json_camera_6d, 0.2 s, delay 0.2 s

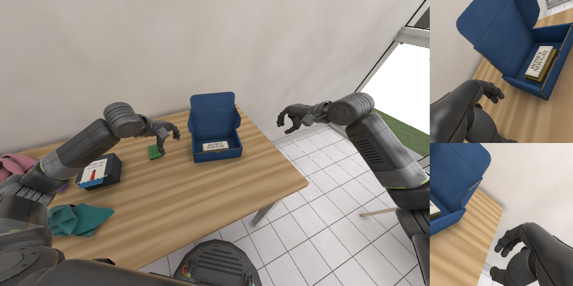R 280 -63 579, -6 53 85, -37 -80 47, 24, tips 15 28 125, 24 67 126, 6 66 126, -10 40 66, -22 39 60. L -180 5 575, 0 67 74, -38 69 -62, 75, tips 15 -2 125, 24 -92 126, 6 -92 125, -10 -40 66, -21 -39 60. Base. Head 10 45. Camera 1357, -1 -67 -75
{"right": {"position": [0.280, -0.063, 0.579], "rotation": [-0.925, 0.290, -0.245, -0.375, -0.798, 0.473], "gripper": 0.024, "thumb": [0.015, 0.028, 0.125], "index": [0.024, 0.067, 0.126], "middle": [0.006, 0.066, 0.126], "ring": [-0.010, 0.040, 0.066], "little": [-0.022, 0.039, 0.060]}, "left": {"position": [-0.180, 0.005, 0.575], "rotation": [0.923, 0.285, -0.258, -0.384, 0.685, -0.619], "gripper": 0.075, "thumb": [0.015, -0.002, 0.125], "index": [0.024, -0.092, 0.126], "middle": [0.006, -0.092, 0.125], "ring": [-0.010, -0.040, 0.066], "little": [-0.021, -0.039, 0.060]}, "base": [0.000, 0.000, 0.000], "head": [0.168, 0.781]}

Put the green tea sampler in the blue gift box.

{"right": {"position": [0.280, -0.063, 0.579], "rotation": [-0.925, 0.291, -0.244, -0.375, -0.797, 0.473], "gripper": 0.024, "thumb": [0.015, 0.027, 0.125], "index": [0.025, 0.067, 0.126], "middle": [0.006, 0.066, 0.125], "ring": [-0.010, 0.040, 0.066], "little": [-0.021, 0.039, 0.059]}, "left": {"position": [-0.228, -0.010, 0.585], "rotation": [0.588, 0.596, -0.547, -0.808, 0.443, -0.388], "gripper": 0.079, "thumb": [0.015, 0.001, 0.125], "index": [0.024, -0.094, 0.126], "middle": [0.006, -0.094, 0.125], "ring": [-0.010, -0.040, 0.066], "little": [-0.022, -0.039, 0.059]}, "base": [0.000, 0.000, 0.000], "head": [0.165, 0.780]}
